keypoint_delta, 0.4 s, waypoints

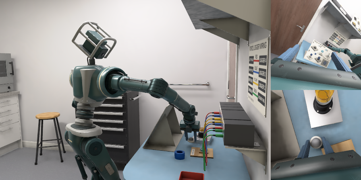R 326 482 1404, 14 94 31, 91 0 -41, 40. L -132 136 1969, 90 7 -43, -38 -36 -85, 110. Base. Camera 528, 0 12 99, 100 3 0

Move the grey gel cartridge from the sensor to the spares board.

R500528498502499498495499504 L500500500 B500500500
